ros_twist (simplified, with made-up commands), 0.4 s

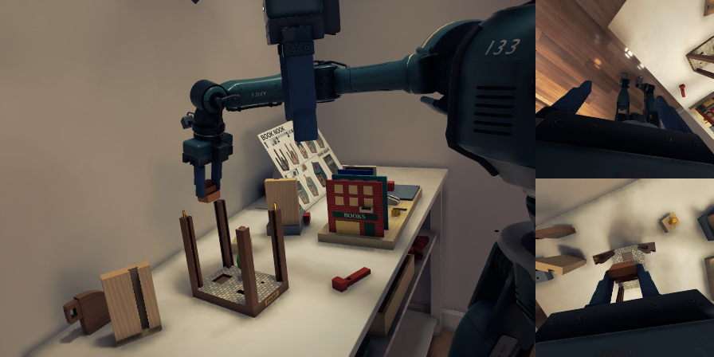R 581 -297 253, 16 -13 -98, -60 -80 1, 39. L 403 205 469, 0 0 -100, 0 -100 0, 110. Base. Camera 437 653 540, 1 -96 -28, -99 2 -11

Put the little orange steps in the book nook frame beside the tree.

right_twist: {linear: {x: 0.001, y: -0.004, z: -0.185}, angular: {x: 0.02, y: 0.00, z: 0.00}}
right_gripper: {position: 0.000}
left_twist: {linear: {x: 0.000, y: 0.000, z: 0.000}, angular: {x: 0.00, y: 0.00, z: 0.00}}
left_gripper: {position: 0.110}
cmd_vel: {linear: {x: 0.000, y: 0.000}, angular: {z: 0.000}}
